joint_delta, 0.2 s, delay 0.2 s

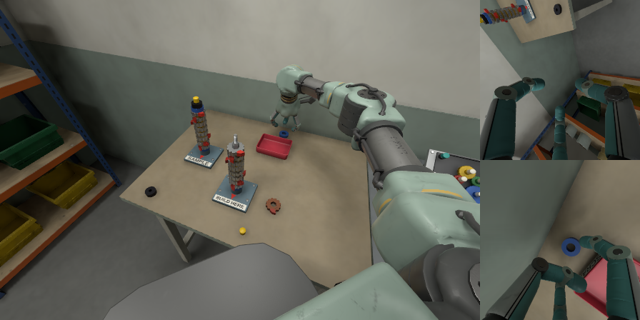R joints 86 40 -93 47 99 -86 -96, 678 -485 65, 24 -27 -93, -63 69 -36, 60, tips 0 28 102, 37 21 147, -37 22 147. L joints 91 77 -62 115 119 -84 34, 504 345 312, 62 -36 -70, -61 35 -71, 56, tips 0 36 147, 31 -18 146, -31 -18 147. Torso joints 313. Base. Head -22 45. Camera 101 -30 550, 65 -27 -71, -38 -93 0

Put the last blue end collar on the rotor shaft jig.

R485511497525456547486501t500500499i500500500m501500500 L500500500500500500500501t500500500i500500500m501500500 B500500500 E501500
